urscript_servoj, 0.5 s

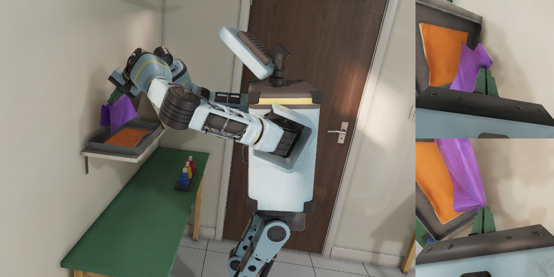R joints 90 4 -42 76 36 -103 137, 612 -50 543, 63 10 -77, 78 -8 63, 2. L joints 113 29 -83 83 75 -77 -31, 613 134 542, 63 -13 -77, 78 12 62, 2. Torso joints 519. Base. Camera 118 1177 804, 11 -94 -33, -99 -14 9
servoj([1.5767, 0.0767, -0.7346, 1.3223, 0.6350, -1.7947, 2.3824]) # right
rq_move(251) # right
servoj([1.9772, 0.5107, -1.4469, 1.4427, 1.3161, -1.3444, -0.5330]) # left
rq_move(251) # left
set_torso([0.519])
set_base([0.000, 0.000, 0.0000])

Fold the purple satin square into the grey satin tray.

servoj([1.6403, 0.0098, -0.7544, 1.0656, 0.6416, -1.7342, 2.2685]) # right
rq_move(247) # right
servoj([1.9458, 0.4296, -1.4392, 1.2370, 1.3662, -1.3415, -0.6695]) # left
rq_move(255) # left
